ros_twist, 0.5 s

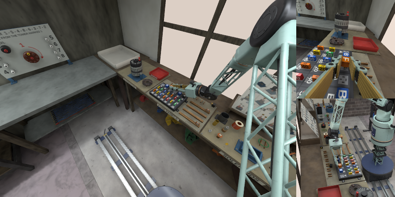R 716 624 61, 0 91 -42, 100 0 0, 26. Base. Camera 35 266 711, 47 48 -74, 71 -70 0

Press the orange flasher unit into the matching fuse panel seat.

twist: {linear: {x: 0.001, y: -0.002, z: -0.009}, angular: {x: 0.00, y: 0.00, z: 0.00}}
gripper: {position: 0.000}
cmd_vel: {linear: {x: 0.000, y: 0.000}, angular: {z: 0.000}}
